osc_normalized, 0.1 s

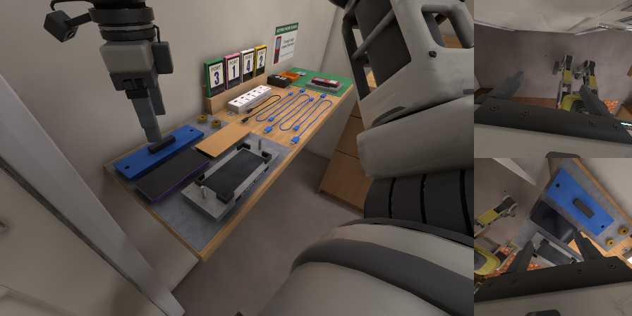R 410 -145 141, 0 0 -100, 87 -48 0, 79. L 230 290 221, 0 0 -100, 0 -100 0, 110. Base. Head -42 41. Camera 103 -56 304, 56 -50 -65, -67 -75 0

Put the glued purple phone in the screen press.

[0.002, -0.004, -0.076, 0.000, 0.000, 0.204, -0.44, 0.000, 0.000, 0.000, 0.000, 0.000, 0.000, -1.00, 0.000, 0.000, 0.000, 0.000, 0.000]
